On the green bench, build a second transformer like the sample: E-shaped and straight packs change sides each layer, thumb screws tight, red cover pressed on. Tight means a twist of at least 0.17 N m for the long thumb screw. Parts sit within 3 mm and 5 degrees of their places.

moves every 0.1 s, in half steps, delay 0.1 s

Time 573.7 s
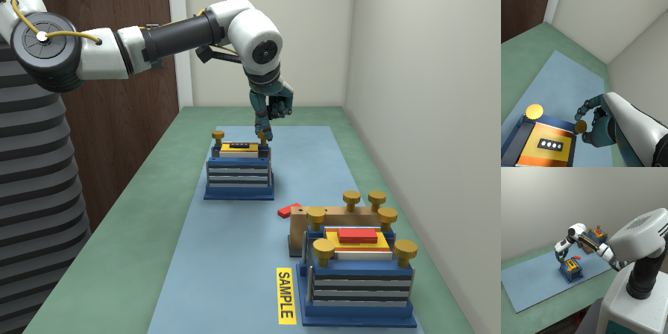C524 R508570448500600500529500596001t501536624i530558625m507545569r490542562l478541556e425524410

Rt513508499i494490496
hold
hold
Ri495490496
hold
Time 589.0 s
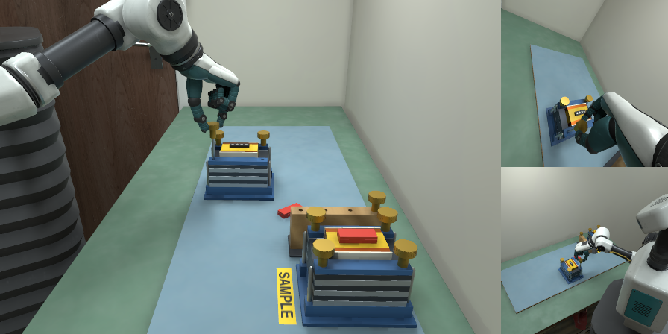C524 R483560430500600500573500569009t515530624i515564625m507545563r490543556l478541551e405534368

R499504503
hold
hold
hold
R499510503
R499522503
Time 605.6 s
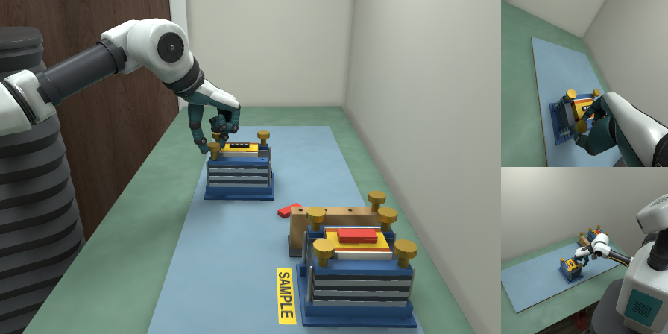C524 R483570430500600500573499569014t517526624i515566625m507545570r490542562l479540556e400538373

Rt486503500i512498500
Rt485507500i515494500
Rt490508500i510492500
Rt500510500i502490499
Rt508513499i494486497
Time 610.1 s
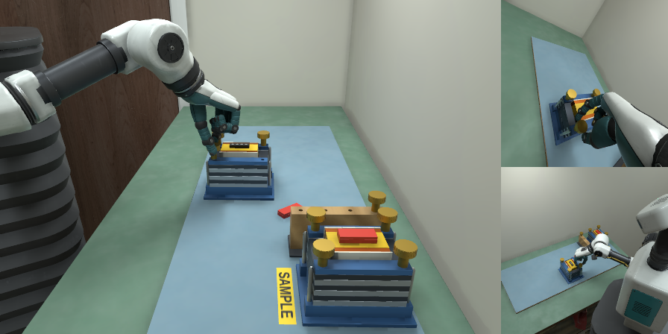C524 R483570430500600500573499569001t501535624i529558624m507545570r490542562l479540556e400538373

Rt513509499i494489497
Ri494490496
Rt513509498i493489496
Rt513511496i493489494
Rt513512495i493488494
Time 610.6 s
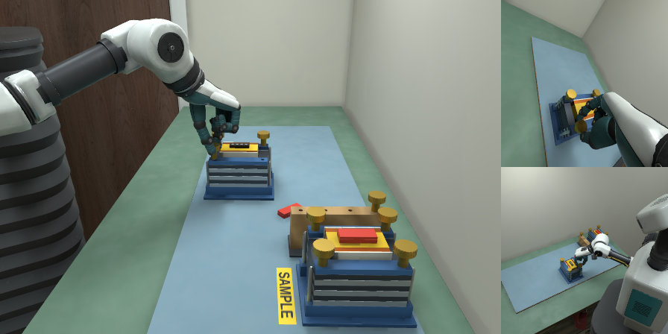C524 R484570430500600501573499569004t505533624i526560625m507545570r490542562l479540556e400538373

Rt513514495i494488494
Rt512515495i495486495
hold
Rt509517494
Rt503499499i500502500
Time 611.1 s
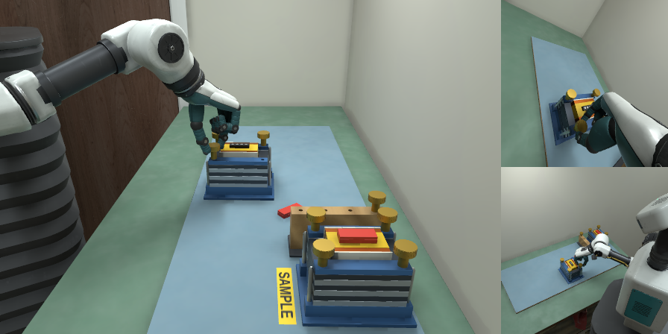C524 R484570430500600500573499569009t515529624i515563625m507545570r490542562l479540556e400538373

Rt502496499i500505500
Rt500496500
Rt494498500i505503500
Rt487502500i511498500
Rt484506500i514494500
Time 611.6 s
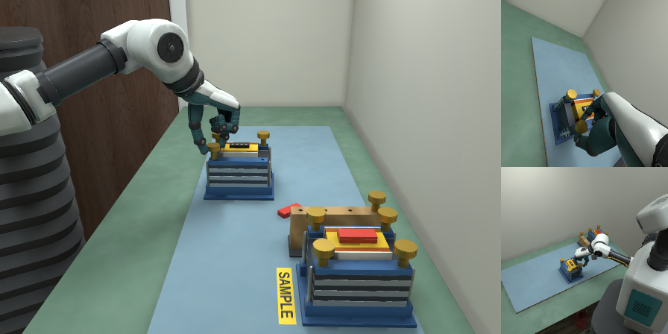C524 R483570431500600500573499569016t513525624i518568625m507545570r490542562l479540556e400538373

Rt488508500i511492500
Rt497510500i503491499
Rt507513499i496488497
Rt512515497i492485495
Rt513509498i494489496
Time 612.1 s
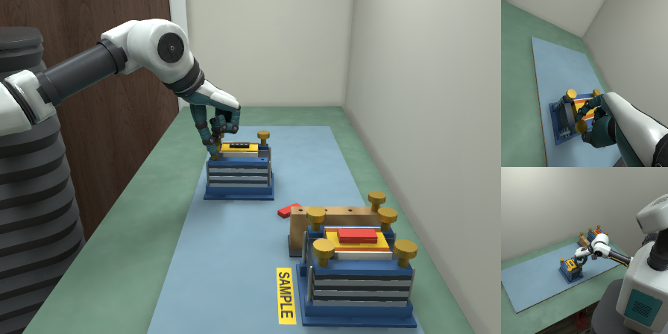C524 R483570430500600500573499569000t502536624i529558625m507545570r490542562l479540556e400538373

Ri494490496
Rt513509498
Rt513510497i494489495
Rt513512496i493489495
Rt513513495
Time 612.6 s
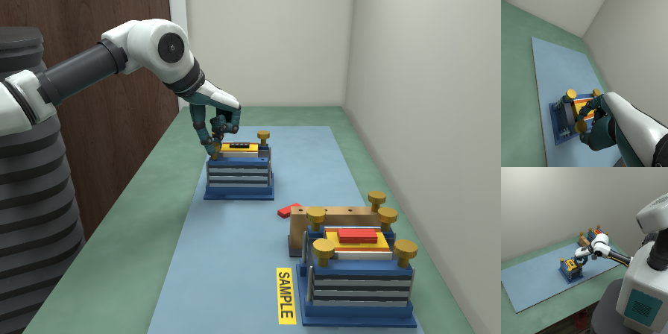C524 R484570430500600500573499569005t506532624i525560625m507545570r490542562l479540556e400538373

Rt512514495i494487495
Rt511516495
Rt510517495
Rt504500500i498502500
Rt503497499i498505500
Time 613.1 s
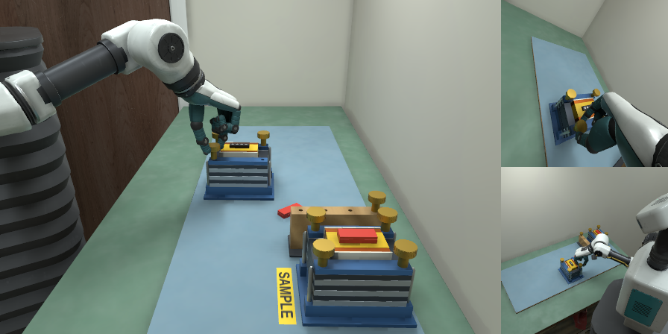C524 R484570430500600500573499569009t515529624i516563625m507545570r490542562l479540556e400538373

Rt502496499i498505500
Rt497497499i502503499
Rt490500500i509500500
Rt485505500i514496500
Rt486508500i514493500
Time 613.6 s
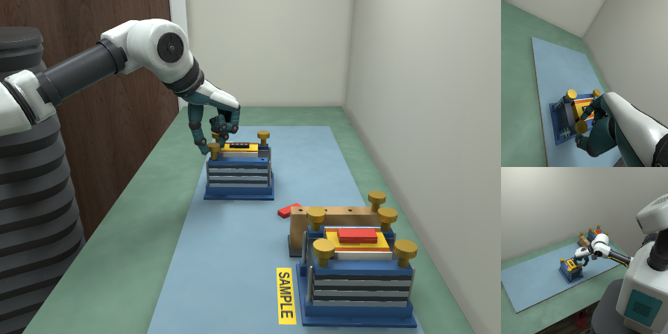C524 R483570430500600500573499569015t510526624i520567625m507545570r490542562l479540556e400538373

Rt494509500i507492499
Rt503512499i498489498
Rt510514498i492486496
Rt513510499
hold
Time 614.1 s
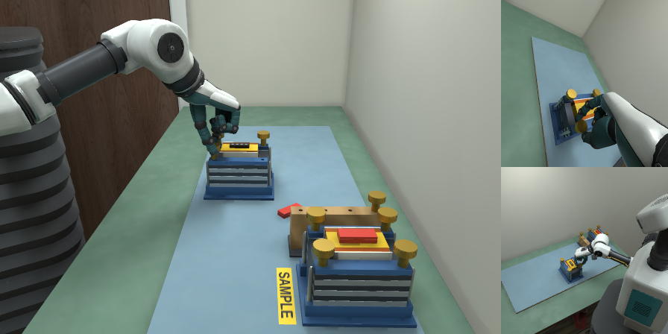C524 R483570430500600500573499569001t502536624i528558625m507545570r490542562l479540556e400538373

Rt513509498i495489496
Ri494489495
Rt513511496
Rt513513495i494488494
Ri495487495
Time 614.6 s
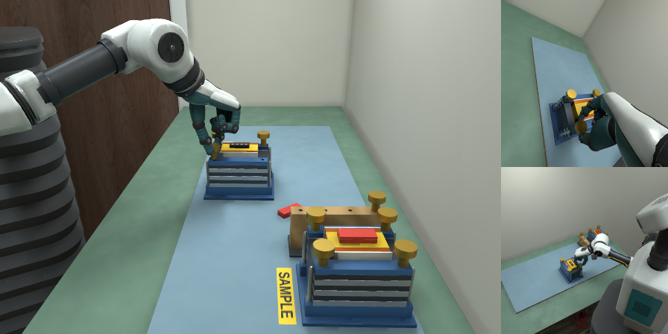C524 R484570430500600500573499569006t508531624i523561625m507545570r490542562l479540556e400538373

Rt511515495i495486495
Rt510516494
Rt505500499i497501500
Rt503498499i499503500
Rt502496500i500505500
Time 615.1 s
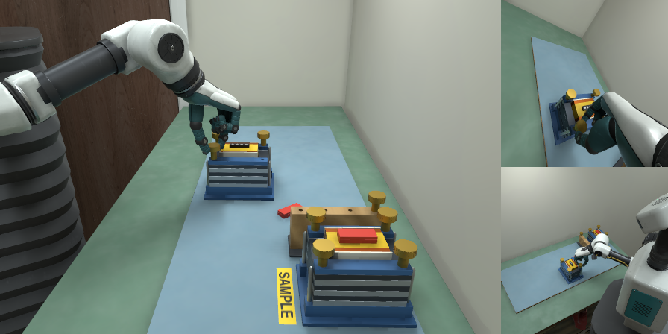C524 R484570430500600500573499569011t516528624i515564625m507545570r490542562l479540556e400538373

Rt499497500i501504500
Rt492499500i506502500
Rt486503500i512497500
Rt484507500i514493500
Rt490508500i510492500
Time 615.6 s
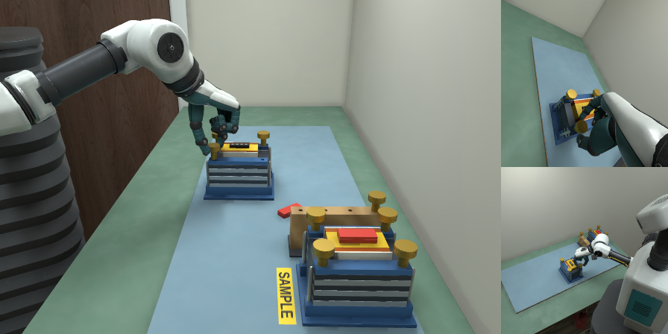C524 R483570430500600500573499569012t504528624i527565625m507545570r490542562l479540556e400538373

Rt499510499i501490498
Rt508514498i494487496
Rt512515498i492485495
Rt513509499i494489496
Ri495490496
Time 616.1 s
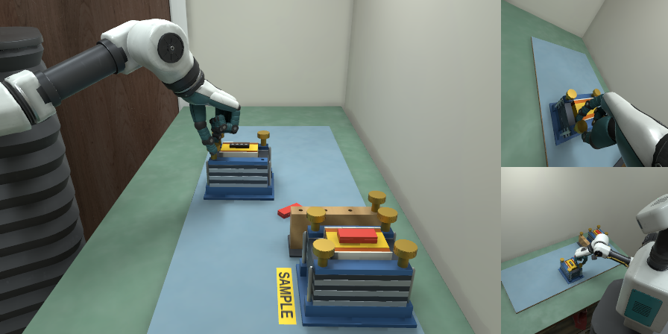C524 R483570430500600500573499569001t502536624i528558625m507545570r490542562l479540556e400538373

Rt513509498i494490496
Rt513511497i494489495
Rt513512496i493488495
Rt513513495
Rt512515494i495486494
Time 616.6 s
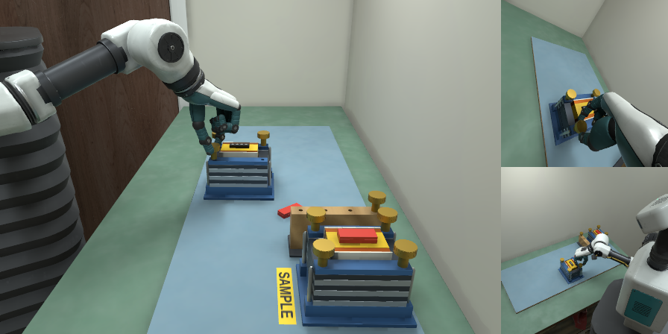C524 R484570430500600500573499569007t508531625i522562625m507545570r490542562l479540556e400538373

Rt511516494
Ri498485495
Rt504499500i498502500
Rt502496500i499505500
hold
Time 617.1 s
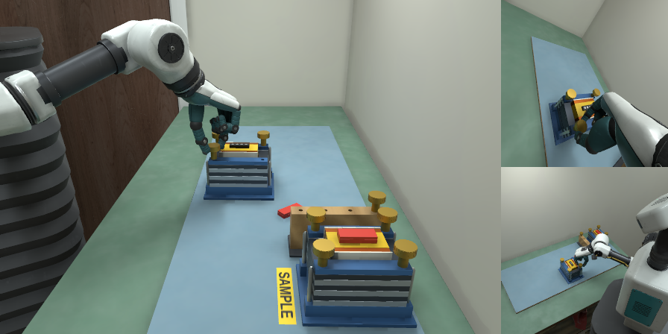C524 R484570430500600500573499569011t516528624i515564625m507545570r490542562l479540556e400538373

Rt496498500i504503500
Rt488501500i510499500
Rt484505500i514495500
Rt486507500i513493500
Rt495509499i505492499
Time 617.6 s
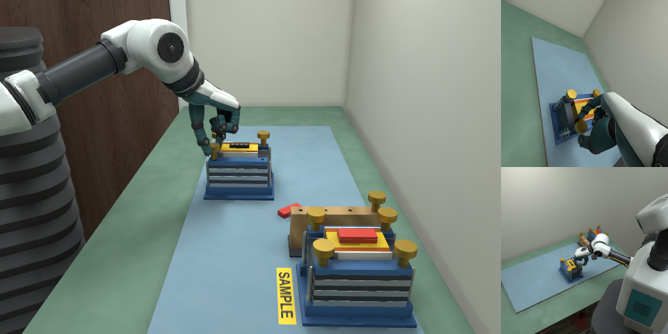C524 R483570430500600500573499569010t502529624i529563625m507545570r490542562l479540556e400538373

Rt505513498i497488497
R499498503t511515497i492485495
Rt513509499i493489497
hold
Rt513509498i494490496
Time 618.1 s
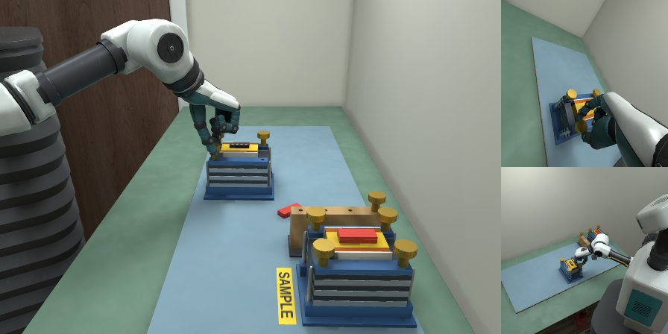C524 R483570430500600500573499569001t503535624i527558625m507545570r490542562l479540556e400538373

Rt513510497i494489495
Rt513512496i494489494
Rt513513495i494488494
Rt513514495i495487495
Rt512515495i496486495
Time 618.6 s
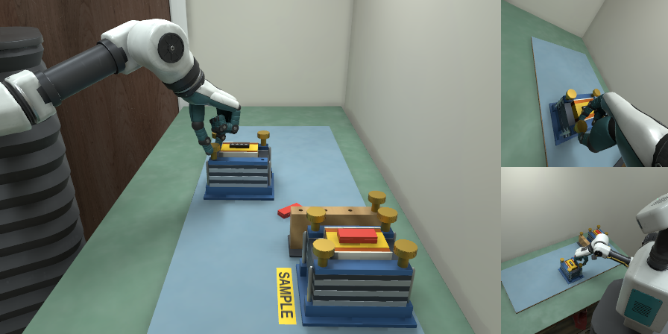C524 R483570430500600500573499569008t509531624i521562625m507545570r490542562l479540556e400538373

hold
Rt504500500i497501500
Rt503497499i499504500
Rt502496499i499505500
Rt498497500i502503500
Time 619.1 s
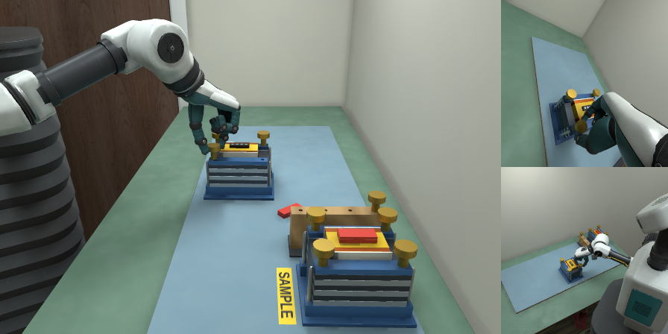C524 R483570430500600500573499569012t516527624i515566625m507545570r490542562l479540556e400538373

Rt491499500i508501500
R501498502t485504500i513496500
Rt485507500i514493500
Rt491509500i508492500
Rt502511499i500490498
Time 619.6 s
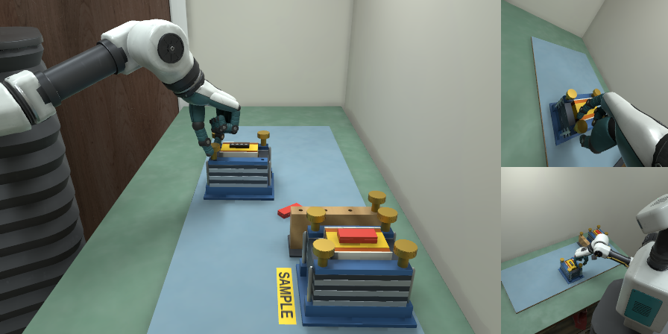C524 R483570430500600500573499569009t501530624i529563625m507545570r490542562l479540556e400538373

Rt509514498i493486496
Rt511514497i492486495
Rt513509499i494489496
Ri495490496
Rt513509498i494490496
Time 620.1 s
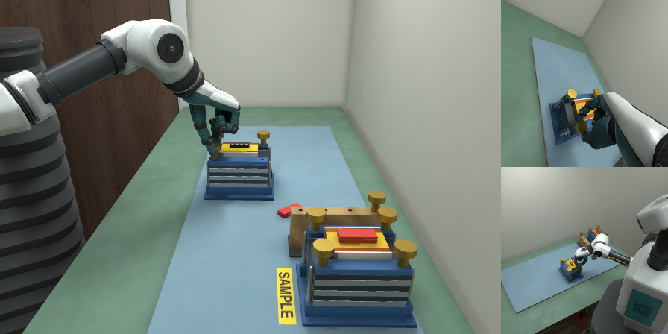C524 R483570430500600500573499569001t503535624i527558625m507545570r490542562l479540556e400538373

Rt513511496i493489495
Rt513512496
Rt513514495i495487495
Rt512515495i496486495
hold
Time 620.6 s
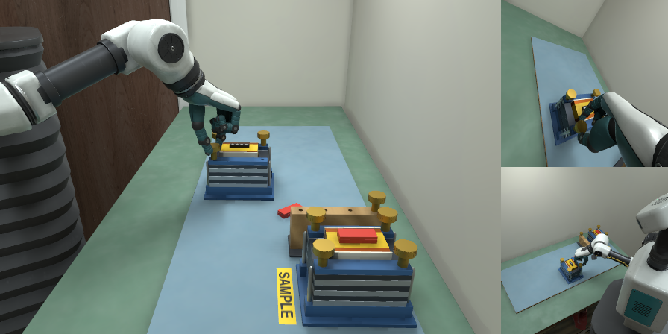C524 R484570430500600500573499569008t510530624i520562625m507545570r490542562l479540556e400538373

Rt510517494
Rt504499499i498503499
Rt503496499i498506499
Rt501496500
Rt494498500i504503500
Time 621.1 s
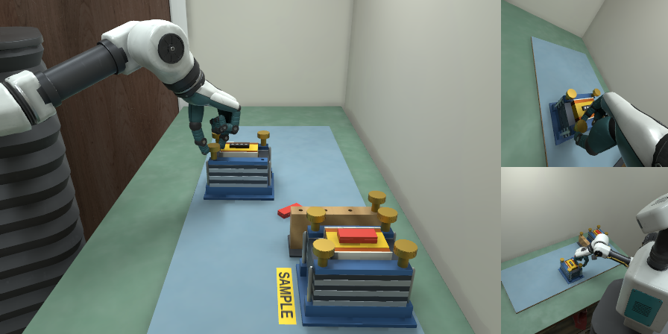C524 R483570430500600500573499569013t517527624i515566625m507545570r490542562l479540556e400538373

Rt487502500i511498500
Rt484506500i515494501
Rt488508500i511492500
Rt497510500i503491499
Rt507513499i496487497
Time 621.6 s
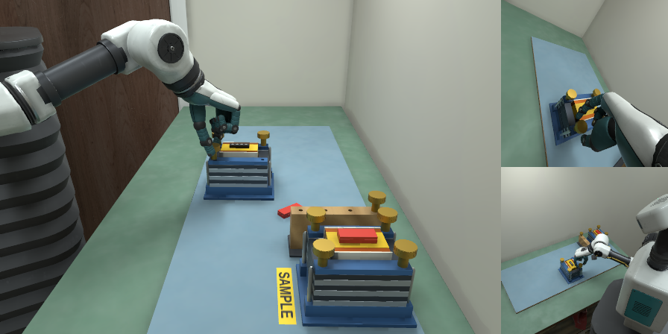C524 R483570430500600500573499569007t500531624i530562625m507545570r490542562l479540556e400538373

Rt512515497i493485495
Rt513509499i494489497
Rt513509498i494490496
Rt513509498i493490496
Rt513511497
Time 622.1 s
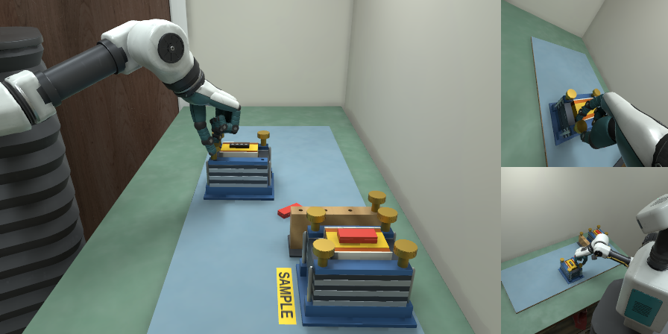C524 R484570430500600500573499569002t504534624i527559625m507545570r490542562l479540556e400538373

Rt513512496i494488495
Rt513513495i494488494
Rt512515494i494487494
Rt512516494
Ri499486495
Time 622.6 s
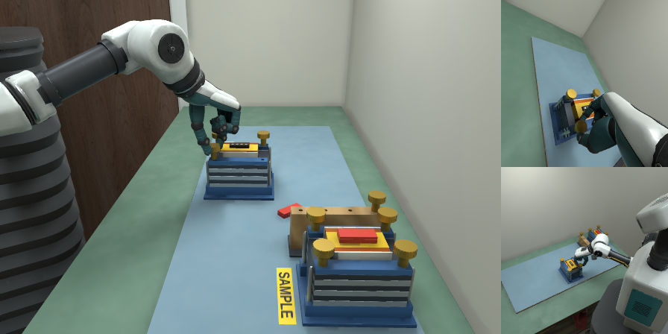C524 R484570430500600500573499569009t512529624i518562625m507545570r490542562l479540556e400538373

Rt504500499i499502500
Rt503497499i499505500
Rt502496500i499505500
Rt497497500i502503500
Rt490500500i509500500
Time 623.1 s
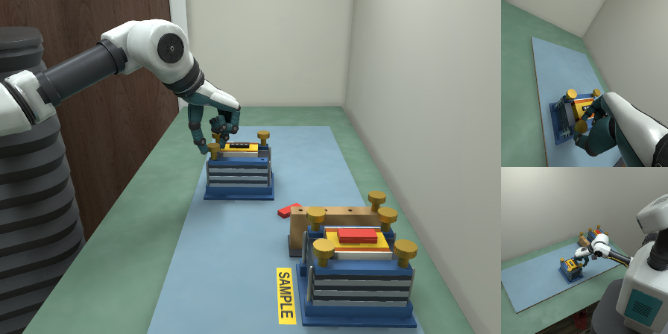C524 R483570430500600500573499569015t517526624i515567625m507545570r490542562l479540556e399538373

Rt484505500i513496500
Rt485508500i513493500
Rt493509500i506492500
Rt503512499i498489498
Rt511514498i493485496
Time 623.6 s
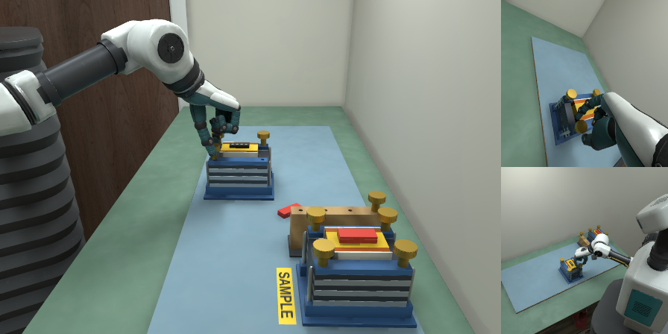C524 R483570430500600500573499569002t501535624i529559625m507545570r490542562l479540556e400538373

Rt514510499
Ri494489496
Rt513509498
Rt513510497i494489495
Rt513511496i494488494
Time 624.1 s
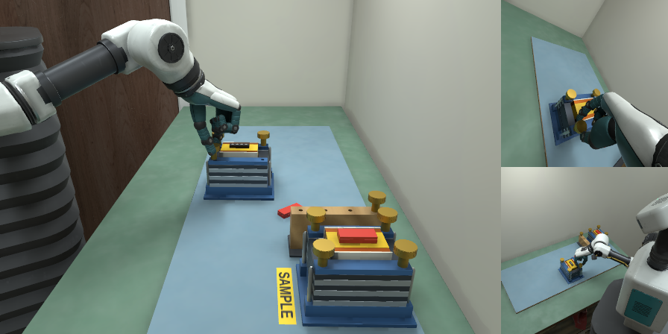C524 R484570430500600500573499569003t505533624i526559625m507545570r490542562l479540556e400538373

Rt513513495i493488494
Rt513514495
Ri496486495
Rt510516494i498486495
Rt505500499i497501500
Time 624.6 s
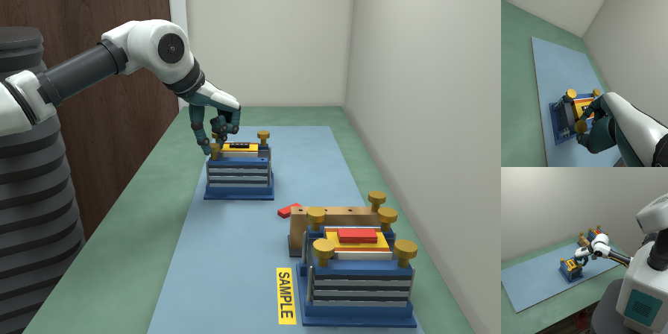C524 R484570430500600500573499569009t513530624i518563625m507545570r490542562l479540556e400538373

Rt504498500i498503500
Rt503496500i499505500
Rt499497500i500504500
Rt492499500i506502500
Rt486503500i512497500
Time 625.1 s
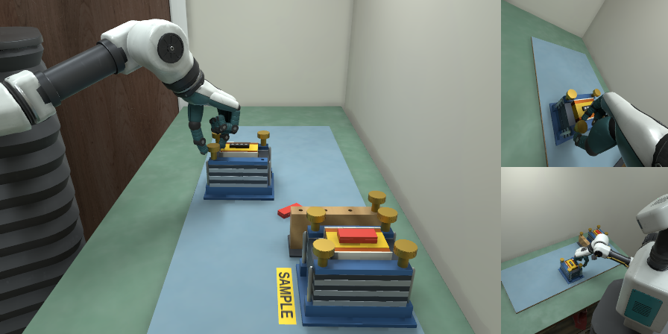C524 R483570431500600500573499569015t516525624i515568625m507545570r490542562l479540556e399538373

Rt485507500i515493500
Rt490508500i510492500
Rt499510499i501490498
Rt508514498i494487496
Rt512515497i492485495
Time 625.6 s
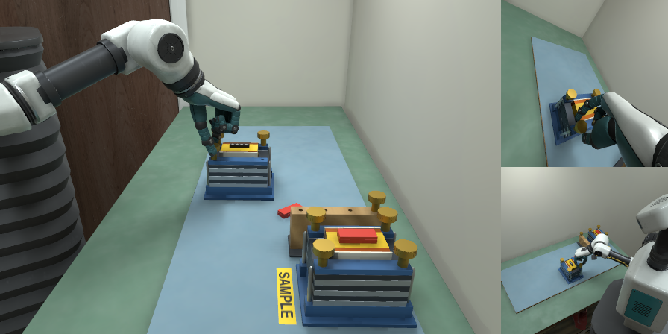C524 R483570430500600500573499569002t501534624i530558625m507545570r490542562l479540556e400538373

Rt513509499i494489497
Ri494490496
Rt513509498
Rt513511497i494489495
Rt513512495i494488494
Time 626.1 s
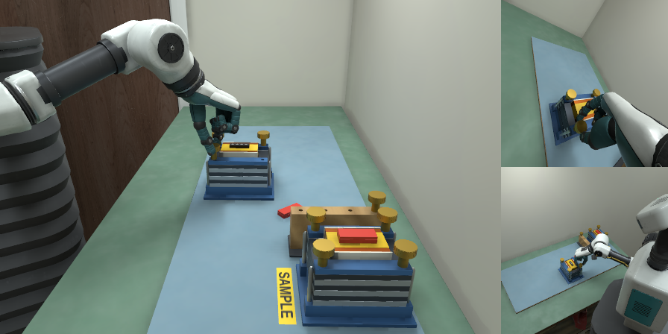C524 R484570430500600500573499569004t505533625i526560625m507545570r490542562l479540556e400538373

Rt513513495i494488495
Rt512515495i494487495
Rt511516495
hold
Rt503499499i498502500
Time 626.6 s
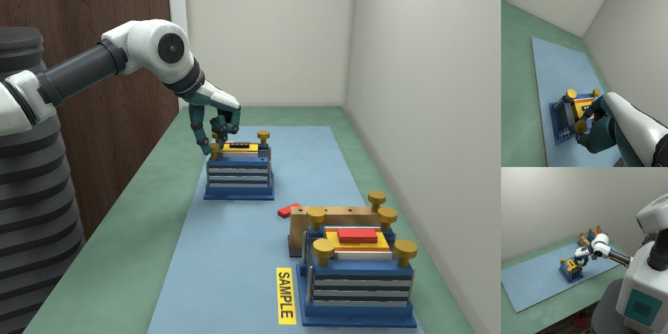C524 R484570430500600500573499569009t514529624i516563625m507545570r490542562l479540556e400538373

Rt502496499i499505500
Ri499505500
R499498503t496498500i504503500
Rt488501500i510499500
Rt484505500i514495500
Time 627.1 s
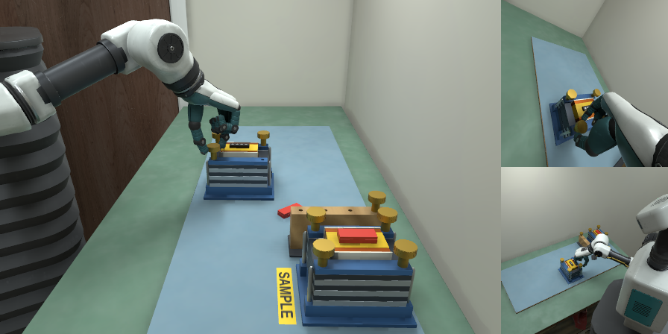C524 R483570431500600500573499569015t515526624i517568625m507545570r490542562l479540556e399538373

Rt486507500i512493500
Rt495509500i505491499
Rt505513499i497488497
Rt512515498i493485495
Rt513510499i493489496
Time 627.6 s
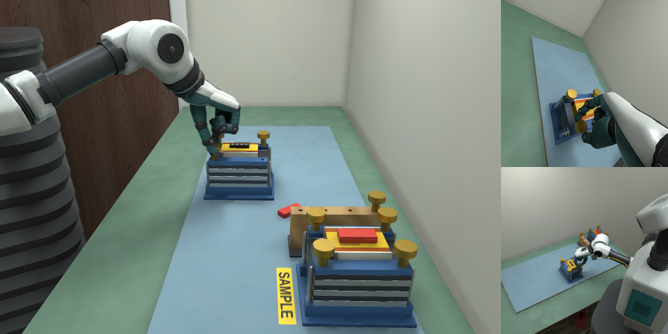C524 R483570430500600500573499569001t502536624i529558625m507545570r490542562l479540556e399538373

hold
Rt513509498
Rt513510496i494489495
Rt513512496i494488495
Rt513513495i493488494
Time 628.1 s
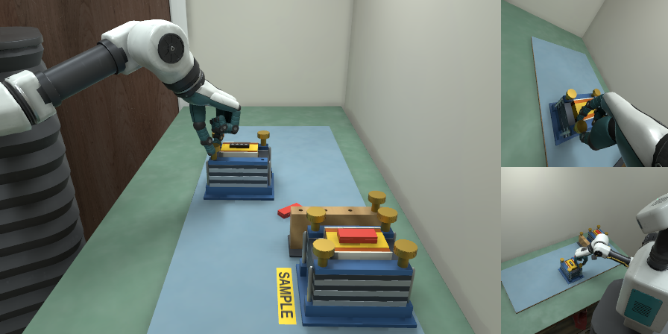C524 R484570430500600500573499569005t506532624i525560625m507545570r490542562l479540556e400538373

Rt512514495
Rt511516495i496486495
hold
Rt504500499i497501500
Rt503497499i499504500
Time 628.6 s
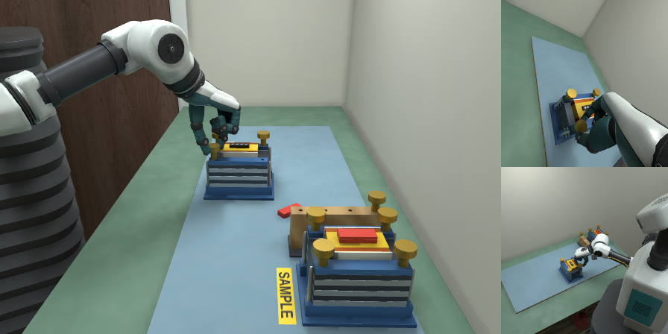C524 R484570430500600500573499569009t515529624i516563625m507545570r490542562l479540556e400538373

Rt502496499i499505500
Rt498497500i501504500
Rt491499500i507501500
Rt485504500i513496500
Rt485507500i514493500
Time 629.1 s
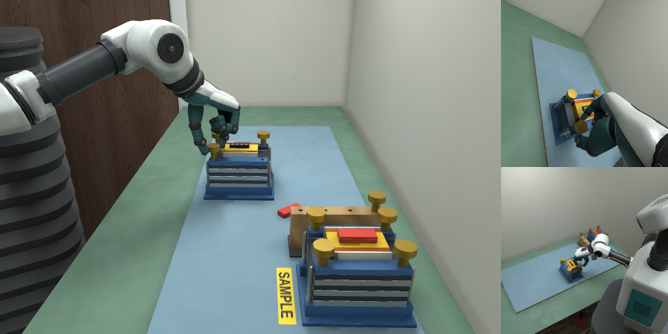C524 R483570431500600500573499569016t511525624i519568625m507545570r490542562l479540556e399538373

Rt492509500i509492499
Rt502511499i500490498
Rt510514498i494486496
Rt511514498i492485496
Rt513509499i494489496
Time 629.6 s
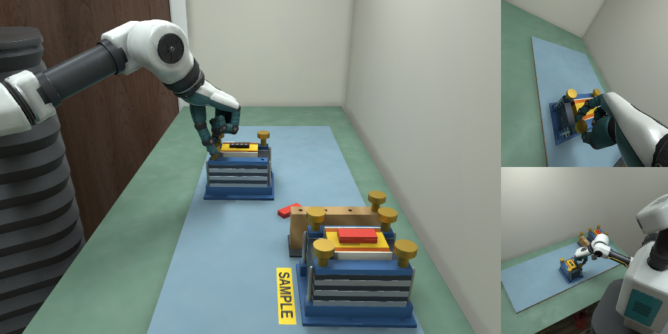C524 R483570430500600500573499569001t502536624i529558624m507545570r490542562l479540556e399538373

Ri494490496
Rt513510497i493490495
Rt513511497
Rt513512495i494488494
Rt513514495i495487495
